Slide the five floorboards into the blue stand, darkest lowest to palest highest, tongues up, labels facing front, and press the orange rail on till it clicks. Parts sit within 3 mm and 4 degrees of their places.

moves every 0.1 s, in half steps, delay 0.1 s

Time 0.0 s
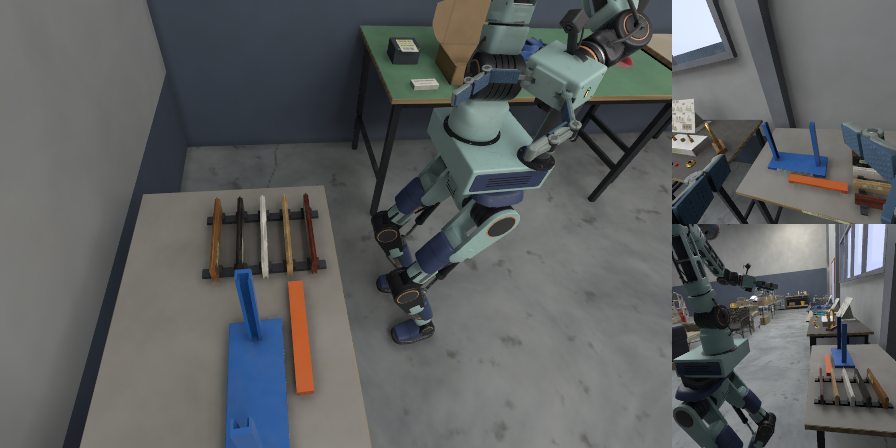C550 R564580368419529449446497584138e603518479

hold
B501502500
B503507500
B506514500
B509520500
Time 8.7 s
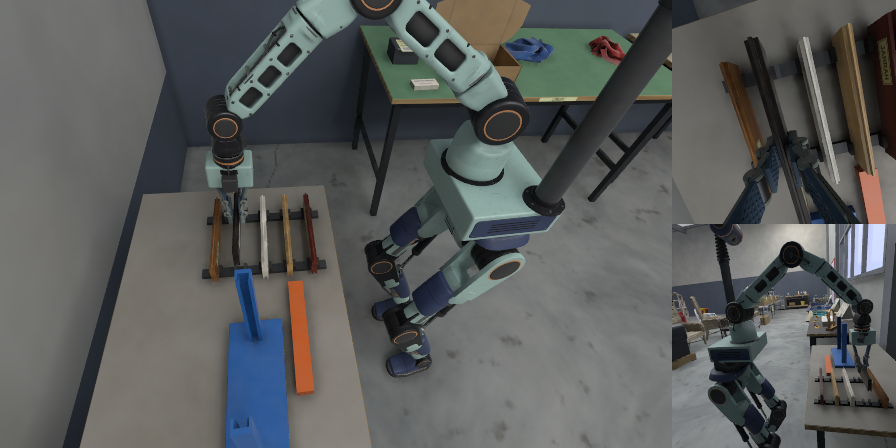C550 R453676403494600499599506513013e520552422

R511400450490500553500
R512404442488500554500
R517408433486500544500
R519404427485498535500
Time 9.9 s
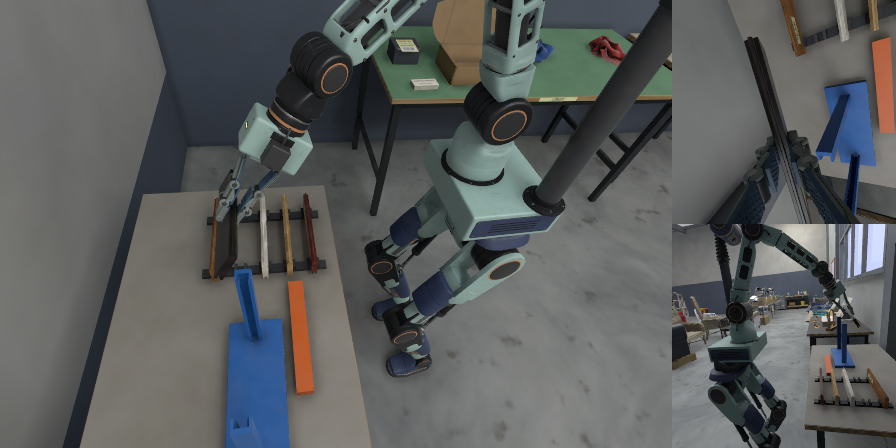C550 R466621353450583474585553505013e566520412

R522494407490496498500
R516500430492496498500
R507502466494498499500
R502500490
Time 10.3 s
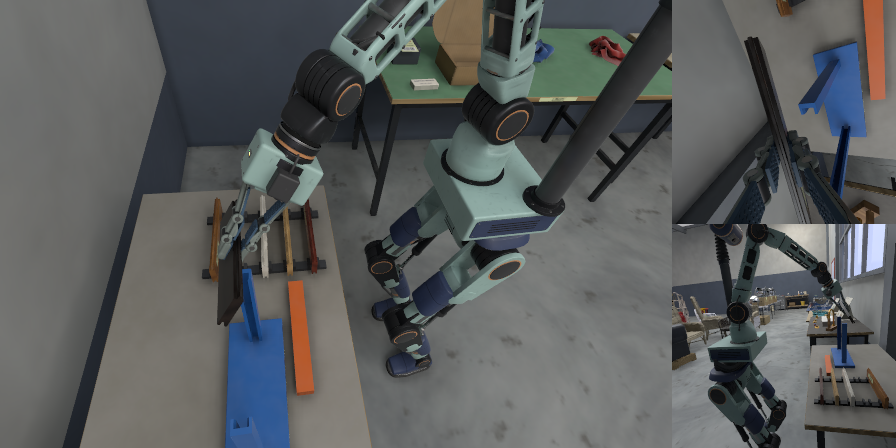C550 R470620335453582468586551504013e564521407

hold
hold
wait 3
R499498502
hold
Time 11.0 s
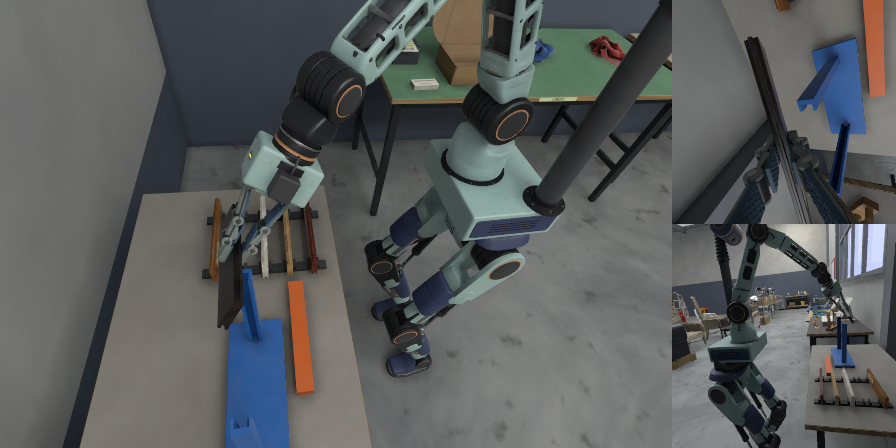C550 R471620334453582467586551504013e564521407

hold
R500500500
hold
R502500487504500497500
R505502467509500491500
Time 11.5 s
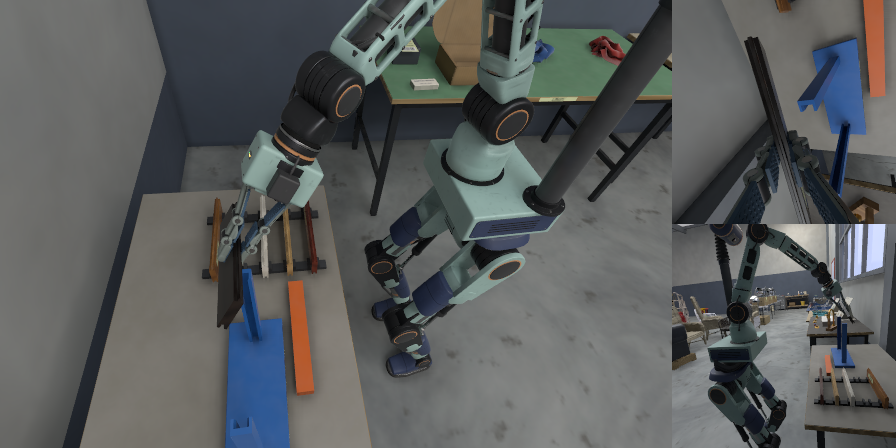C550 R470620334453582467586551504013e564521407

R508506451516500481500
R510506443523500471500e446536441
R509506440526500464500
R510506441529500463500
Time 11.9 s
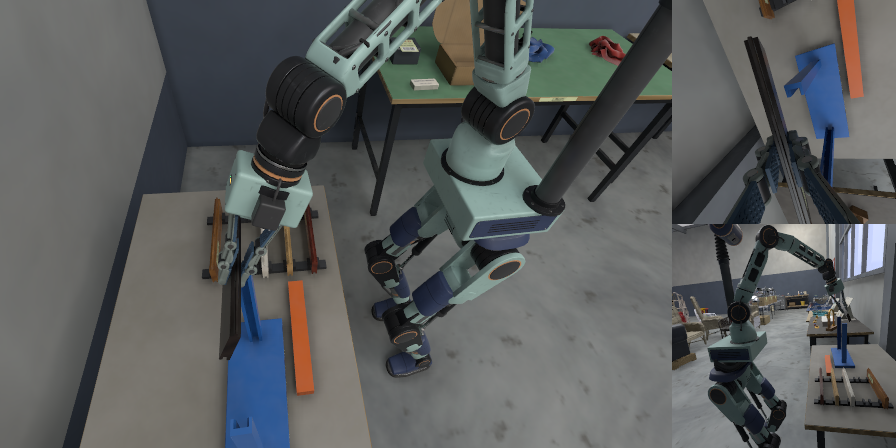C550 R472621324468593480593534510013e556526398

R510506447528502465500
R507504452523502471500
R507504457518500475500
R507516468513500482500
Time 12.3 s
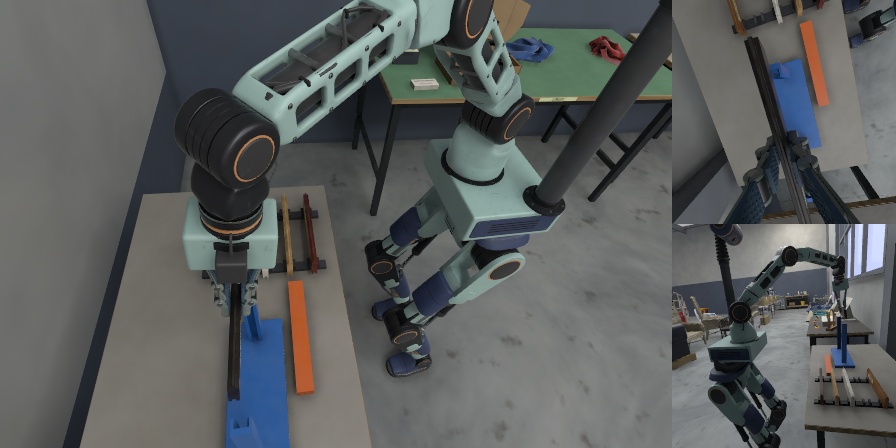C550 R474622312493600500599507513013e540544380

R504530478507500490500
R500532487502500496500
R501524494
R501516498
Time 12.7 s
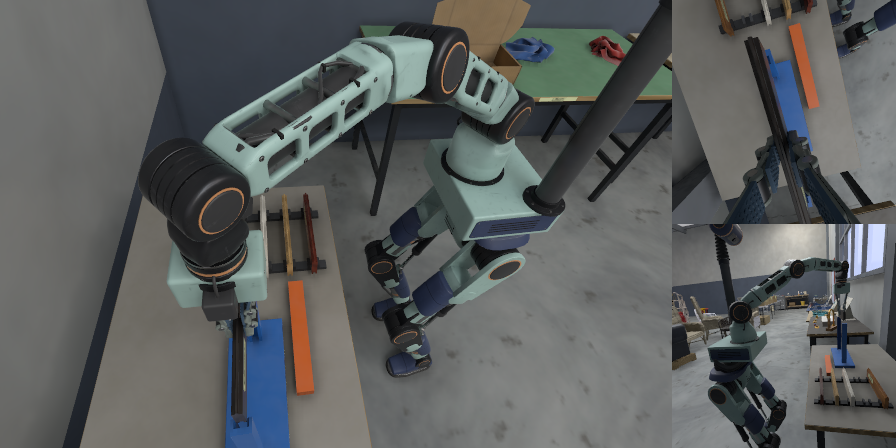C550 R475628308500600505599499514013e534558370

R499510497
R500506496
R501504489
R502502492
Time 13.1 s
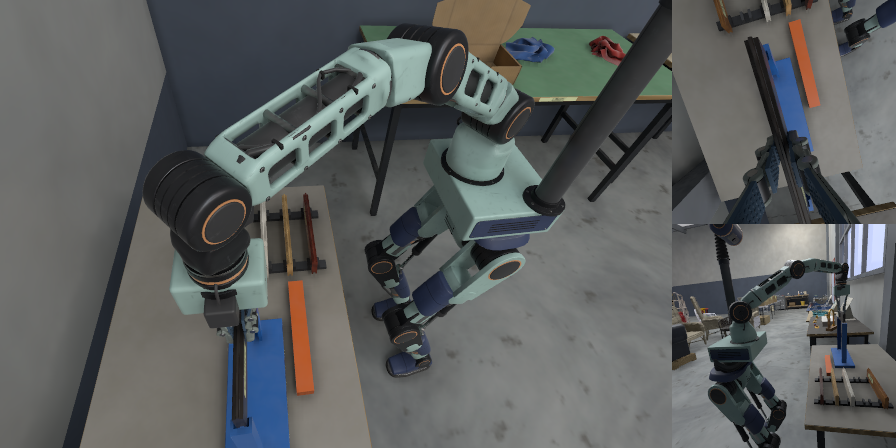C550 R475631307500600504599499514013e534559370

R502506496496500500500
R501510498494500499500
R500510500494500499500
R500518500
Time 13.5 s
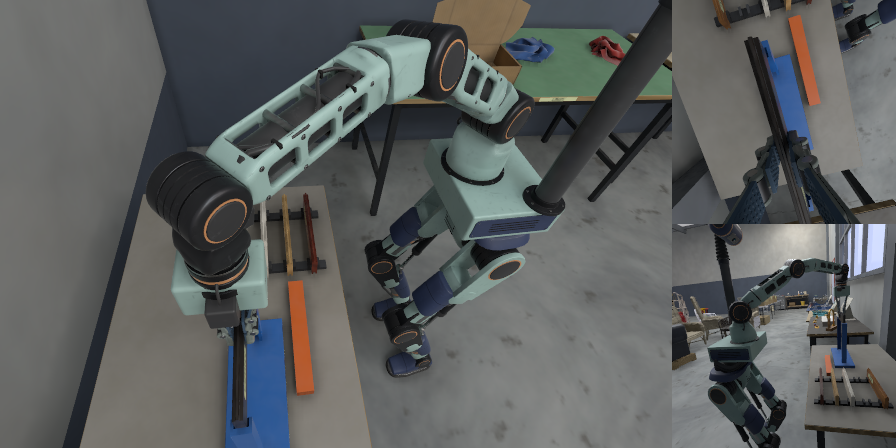C550 R475632307500600502599500514013e534558370

R501528503496500498500
R501554503
R500580500
R500600500
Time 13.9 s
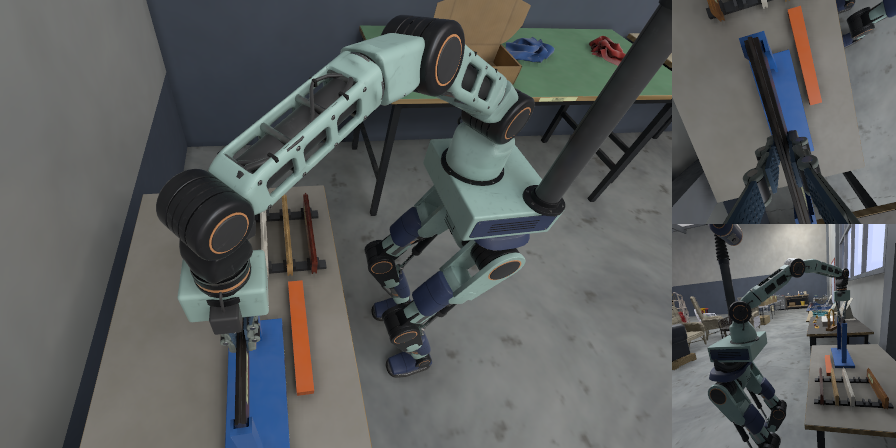C550 R475641307501600500599499514013e533557372

R500608500
R500608500
R500612500
R500612500
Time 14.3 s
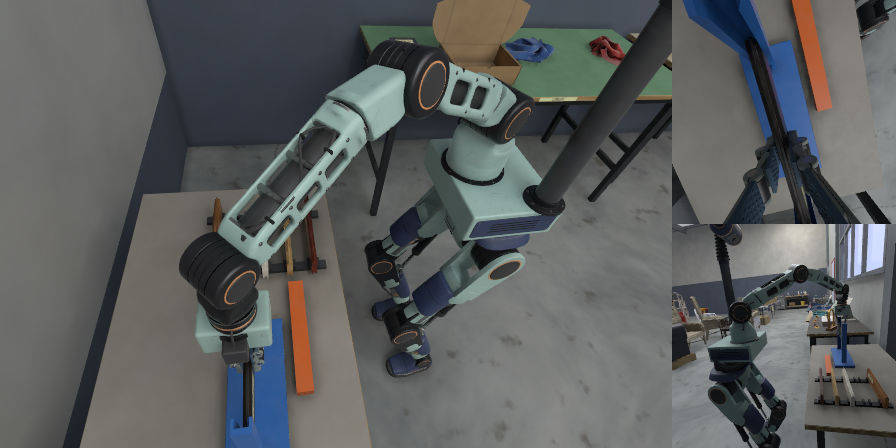C550 R475665307501600500599499514013e529565370

R499612502
R499602502499500502500
R500590500
R500562500
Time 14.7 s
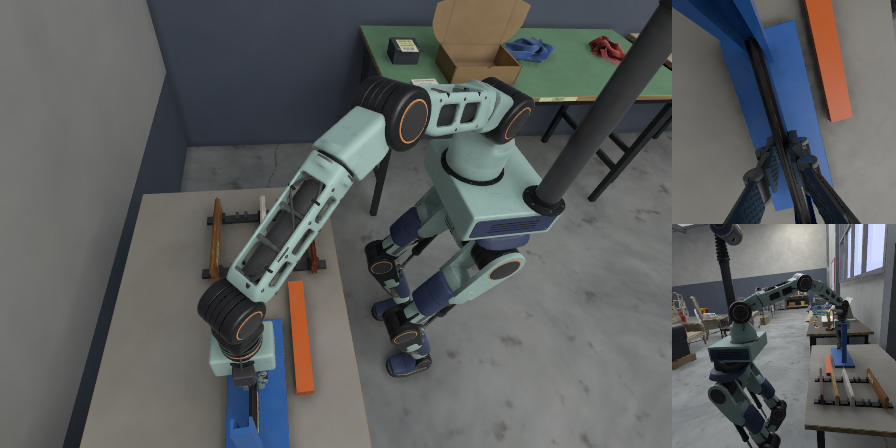C550 R475688307501600500599499514013e526576367

R500536500
R500512500
hold
hold
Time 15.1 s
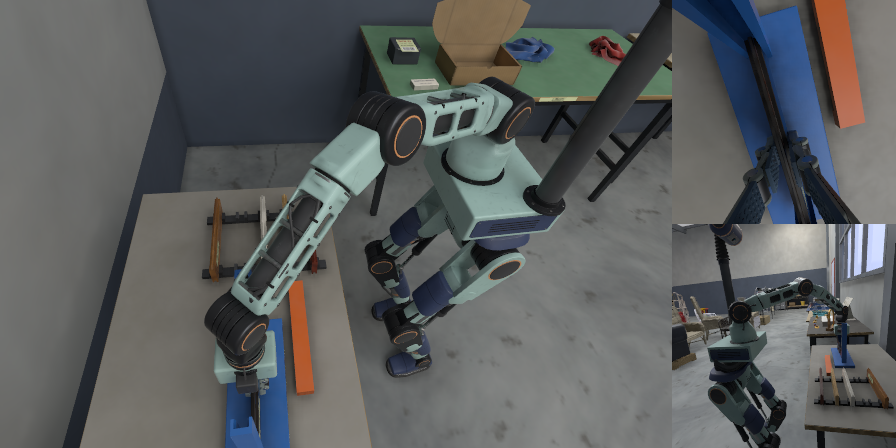C550 R475695307500600500599500514013e525582366

R499506502500500500517
hold
R500502500
hold
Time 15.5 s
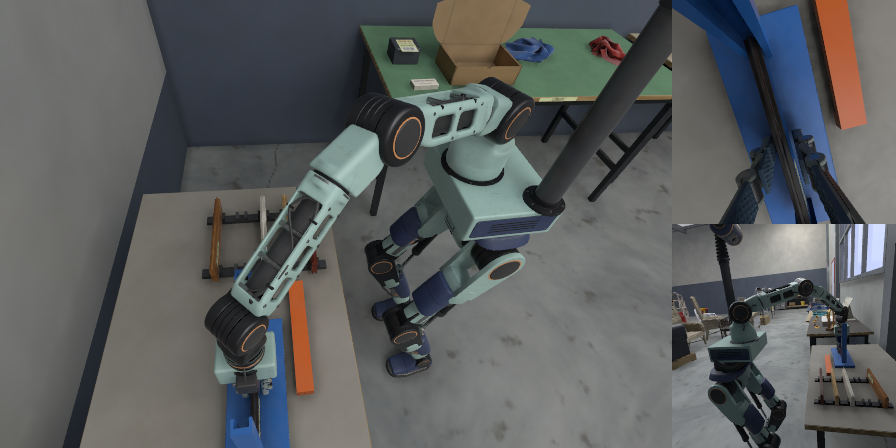C550 R475696307500600500599500514030e525582366

hold
hold
R500468500500500500514
R504434502497500501500
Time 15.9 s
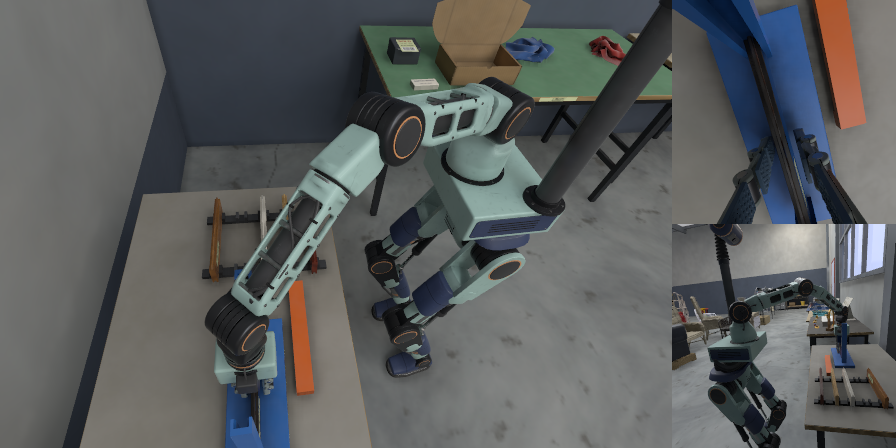C550 R475695307500600500599500514030e525582366

R524416505490500506500
R548424512483500512500
R561448520477500516500
R567476532474500518500
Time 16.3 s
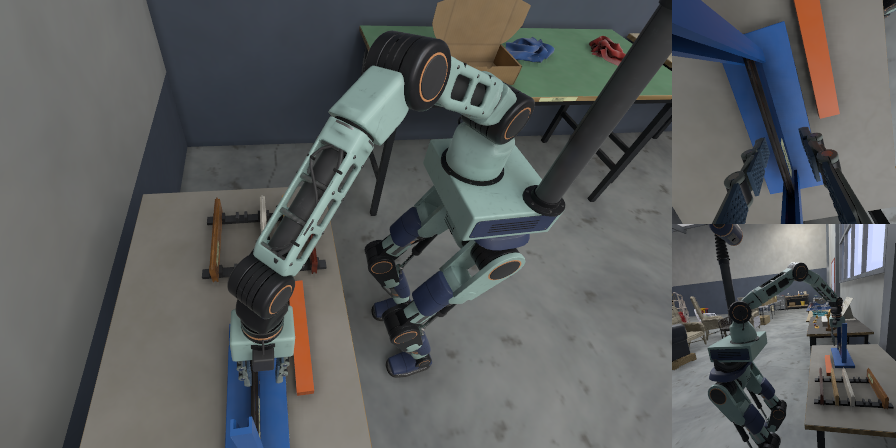C550 R482678309493599490599508513044e530563372

R560494551473500520500
R544496570473500520500
R521496592481500517500
R499498608488502516500
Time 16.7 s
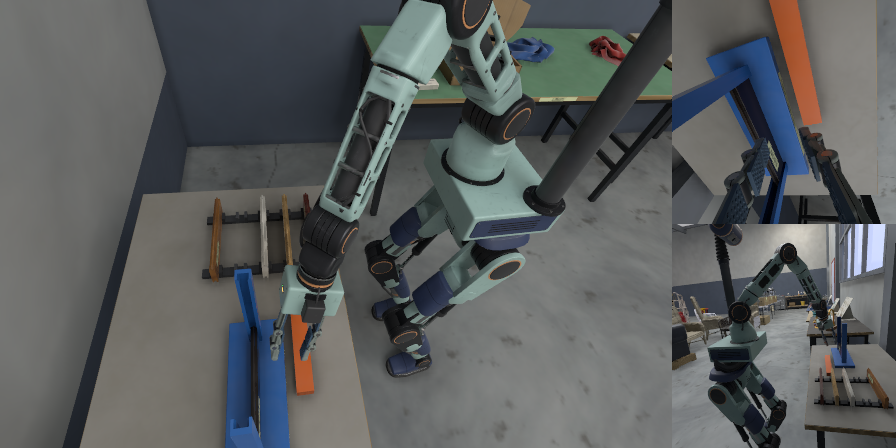C550 R493676322478593470596526509044e540542383

R489500617497502512500
R485502624506502505500
R484500623512502503500
R483500625514502504500
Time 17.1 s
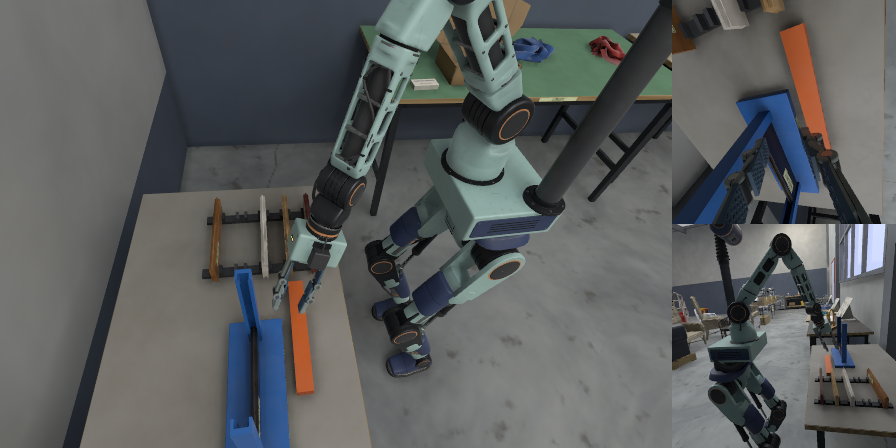C550 R490676348470590469594534508044e542535395

R487500625514502504500
R489500625512504503500
R494500625512504503500
R496500624512502503500
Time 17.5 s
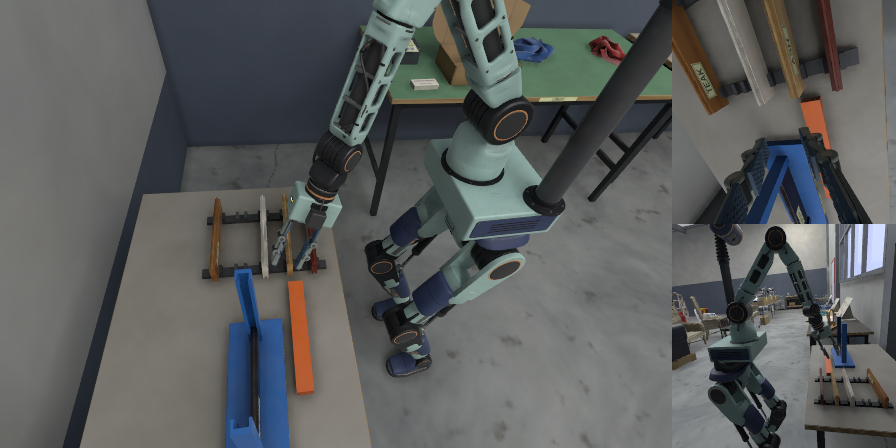C550 R487676375466591478593537509044e543532405

R501500624510502502500
R504500626508502502500
R507498625506502501500
R506498622506502501500
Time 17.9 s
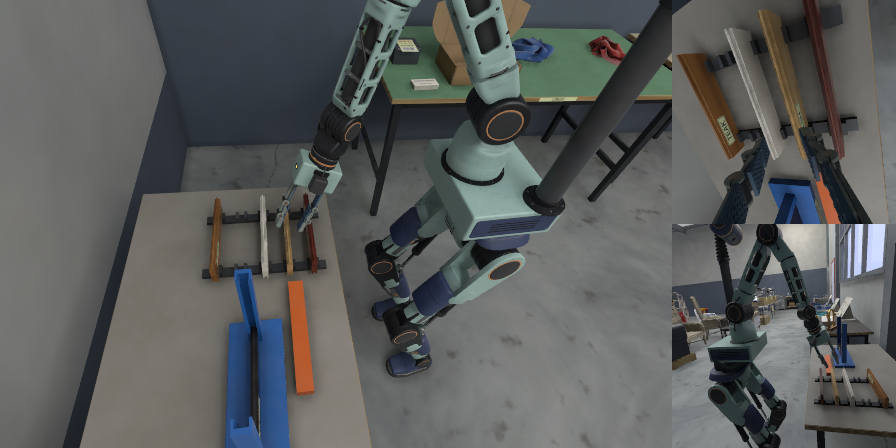C550 R487676402464592484592538510044e544530418

R505500602507502499500
R503500577
R502500543504500500500
R501500516
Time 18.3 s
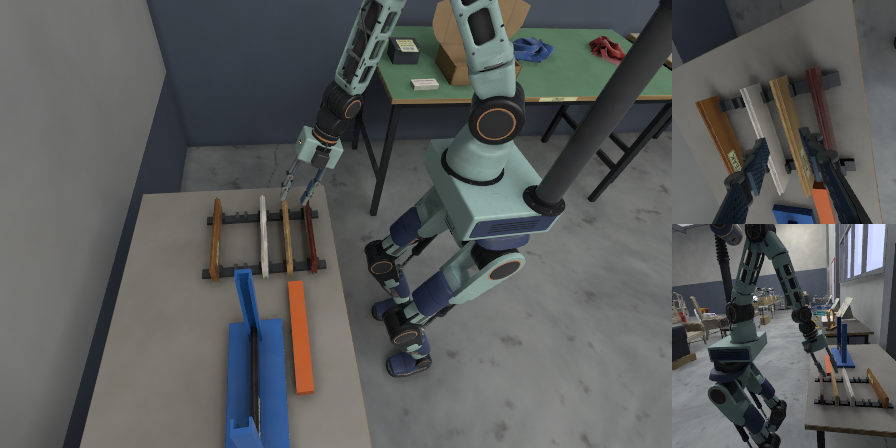C550 R488675423464592487592538511044e546529434

hold
hold
R516508481503500488500
R532522460508500475500
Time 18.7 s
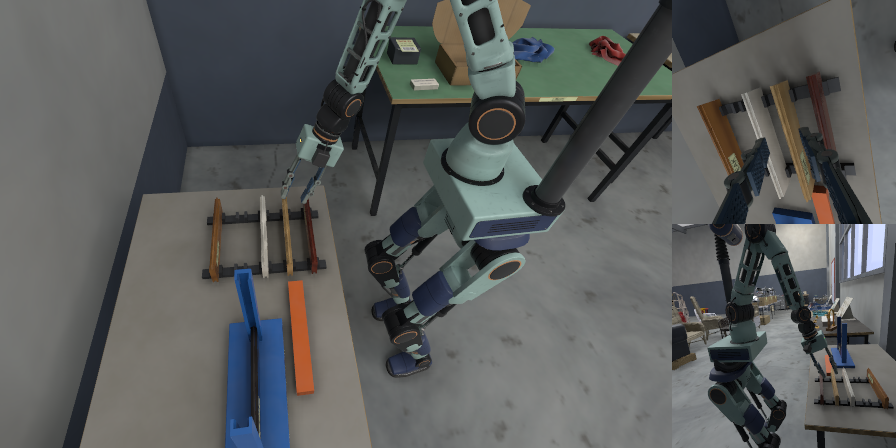C550 R489676423465593488592537511044e546529434

R541536451515502459500e460528510
R542548449518502449500e435550511
R529564463511500459500e424562501
R512572484505498480500e432560490
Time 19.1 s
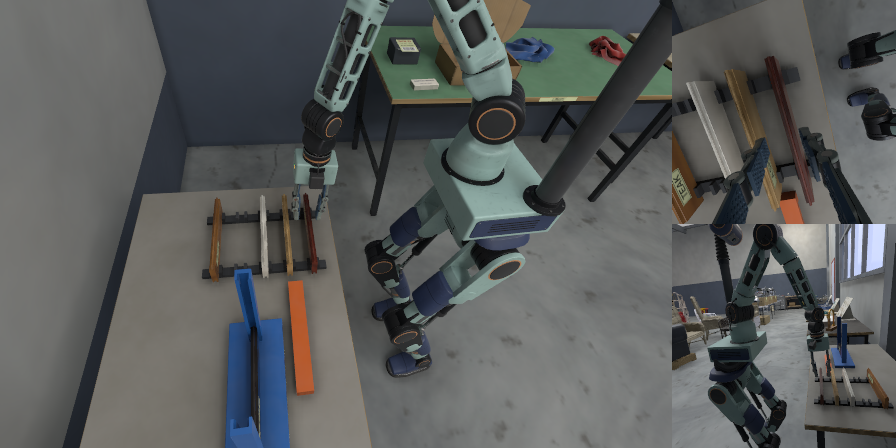C550 R497684412495600499599505513044e538535435

R505566498501500494500e447548486
R500550500500500500460e466532484
R499526502499500502460e484516488
R500508500499500502460e496504494
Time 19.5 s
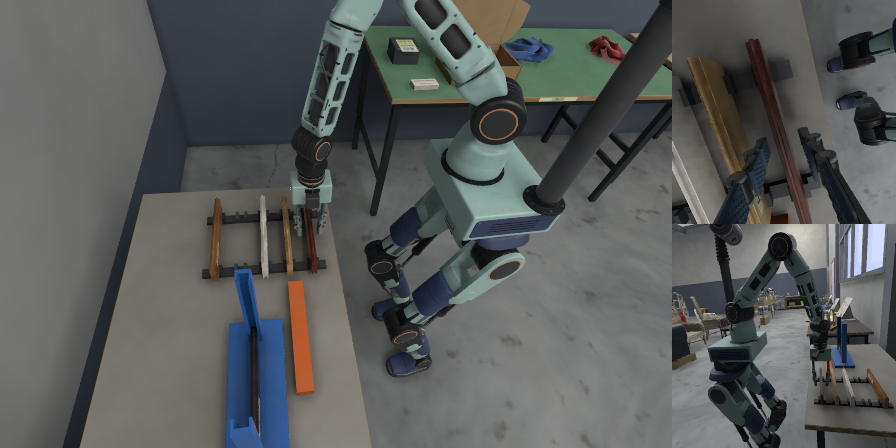C550 R498697411501600500599499514037e526546433

R500498500500500500468
R500498500500500500500
hold
hold
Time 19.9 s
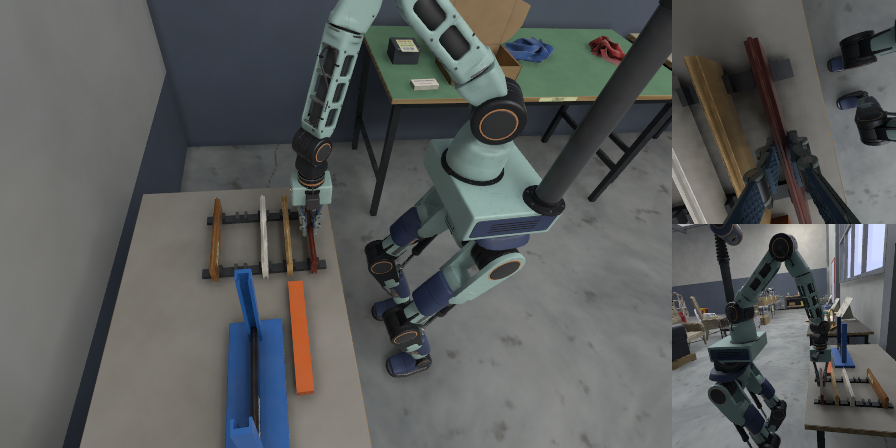C550 R498698411500600500599500513013e526547432

hold
R500468500
R499434497
R498404490499502502500
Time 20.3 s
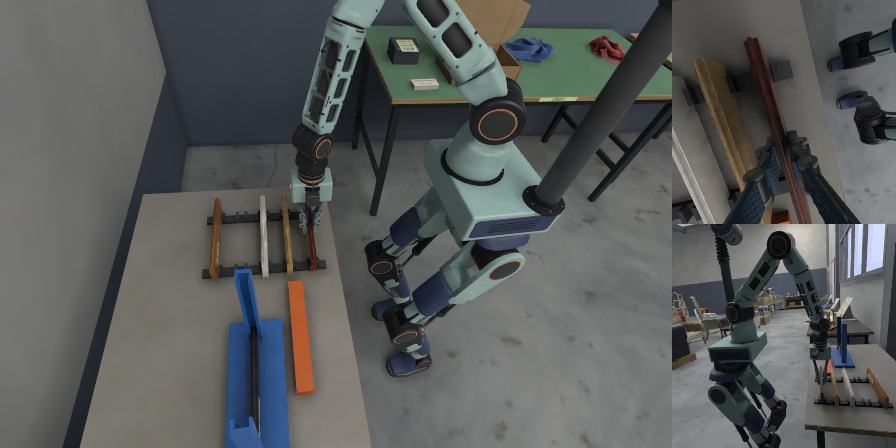C550 R498693411500600500599500513013e527545433

R496392480499508506500
R494394466496524518500
R491404454490542531500
R489424448484554534500
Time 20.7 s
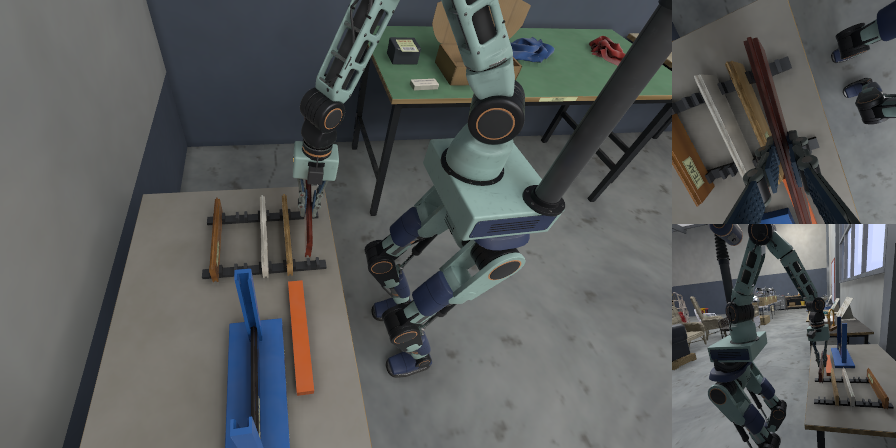C550 R497671406489599498599511500013e544530433

R488442450478558527500
R488454455474560523500
R490458455469562518500
R490460455466562515500
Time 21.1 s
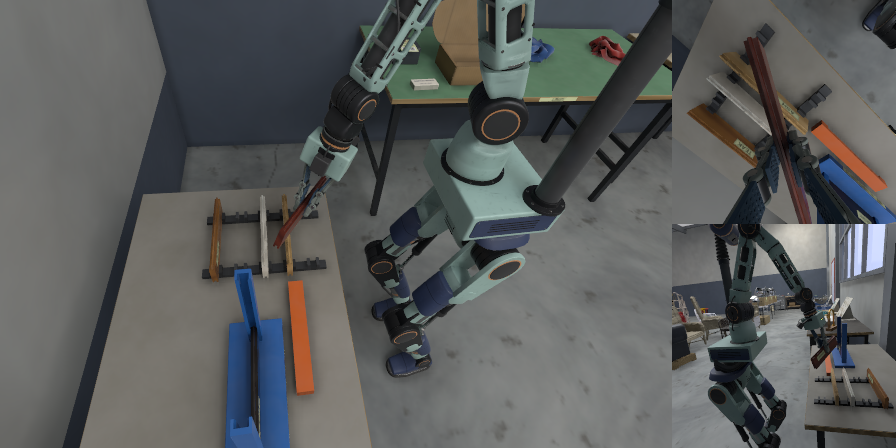C550 R495658395467594492585526454013e562520421

R489462457464560510500
R491462454463560504500
R490462455463560498500
R489460453463560494500
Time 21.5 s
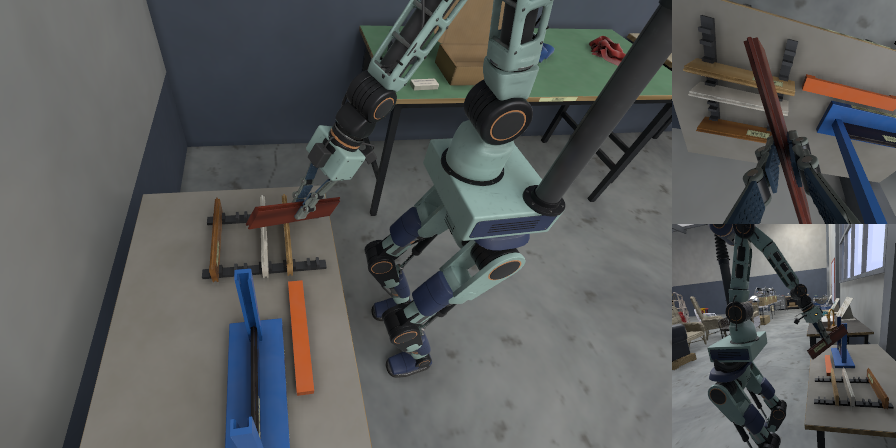C550 R493649386456589485552512415013e572517415

R489464453463558489500
R486464449461560488500
R485464448461560488500
R484466450461560488500
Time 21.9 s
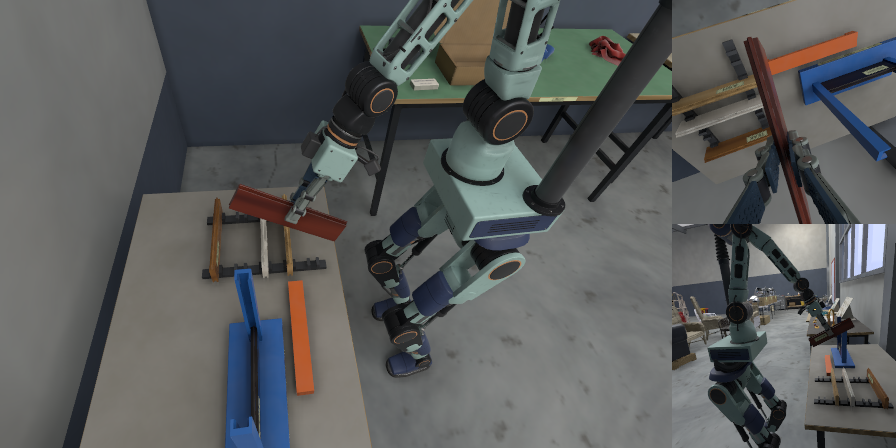C550 R490641375456588481508483402013e576517414

R483466452462560486500
R482468449462560486500
R480470448462558486500
R478470449462558486500
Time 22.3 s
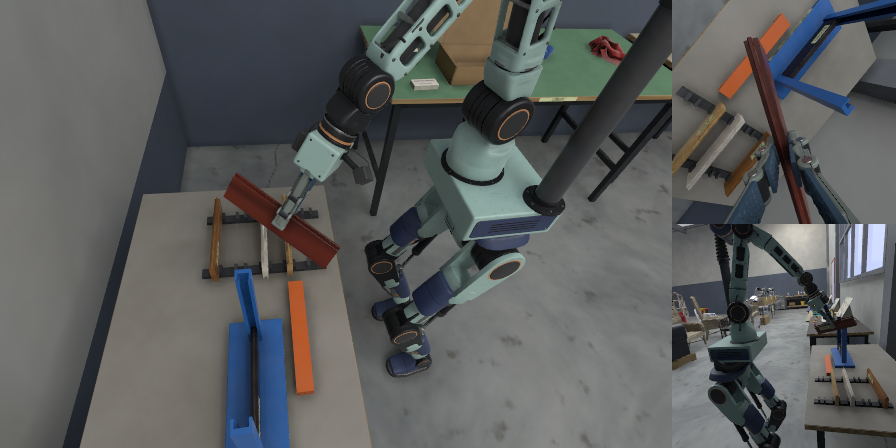C550 R486634364455586477462458418013e577517412

R475472450463558485500
R472472447463558485500
R470472442460558486500
R461468428460556486500
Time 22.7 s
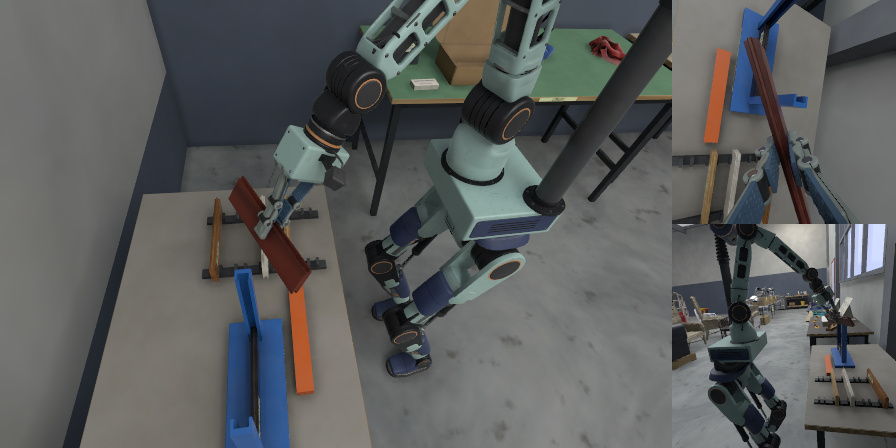C550 R480628353455585473427447457013e575517409

R455466419462550486500
R456470426473532492500
R467478444486514498500
R482486472493504501500
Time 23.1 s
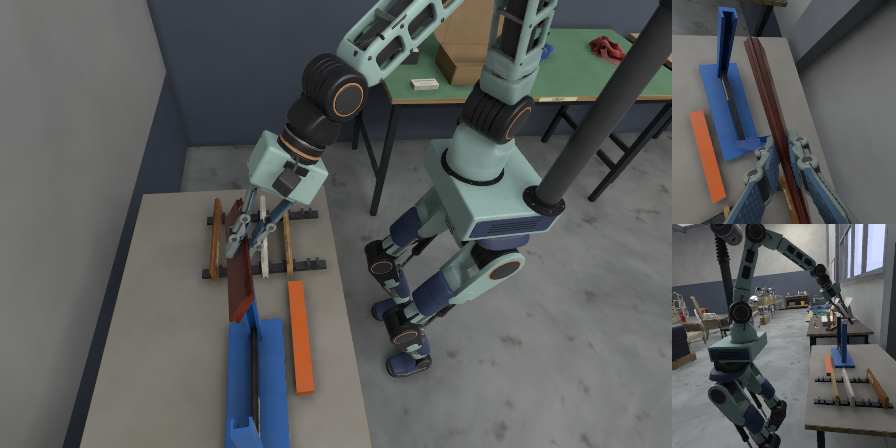C550 R471622337453583468414449493013e569520401

R495494491
hold
hold
R504502478503500493500
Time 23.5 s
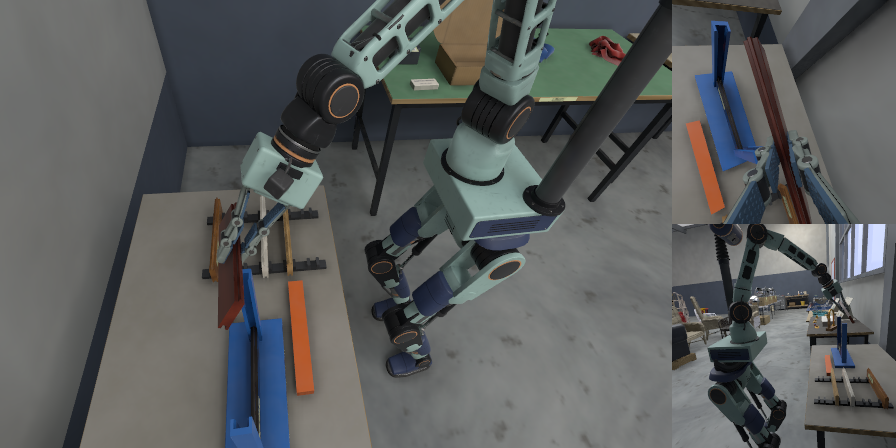C550 R470620334452582467415448495013e568521400

R506504454511502485500
R507506444521502475500
R509504444526500468500
R509504444528500465500
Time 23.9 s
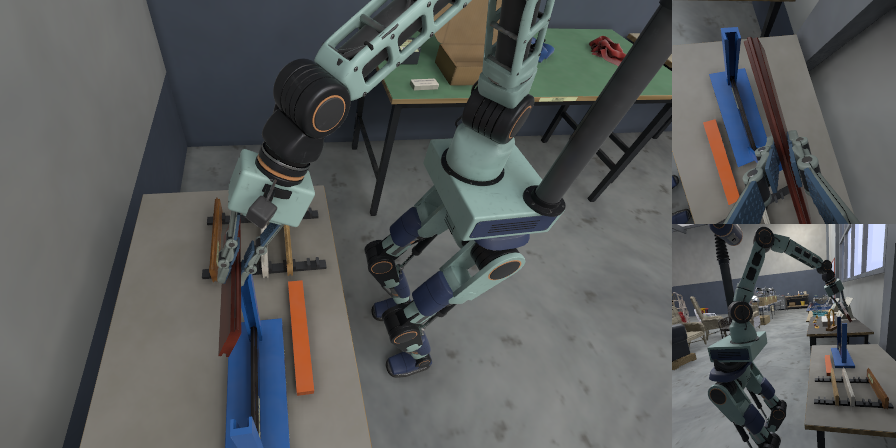C550 R472621325465591478408462491013e563525391

R511504445527502462500
R510504452524502467500
R508504455520500472500
R507508461515500478500
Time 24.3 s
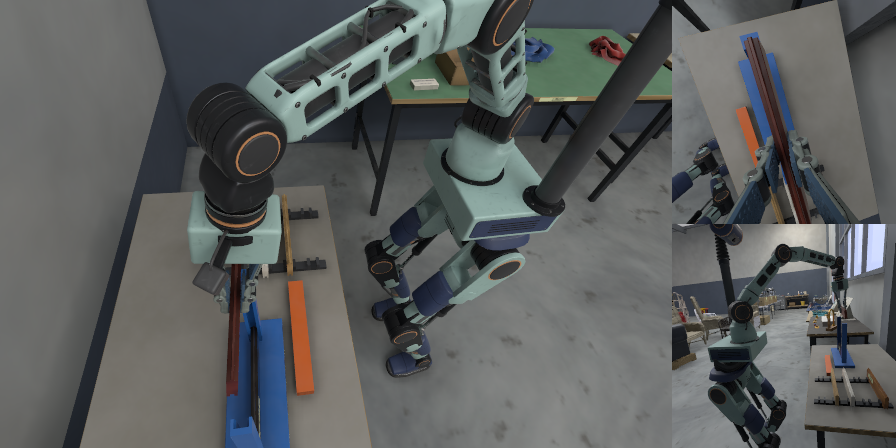C550 R474622314490599498401490487013e549541374

R505522471511500485500
R502532481506500492500
R502530490
R499522497
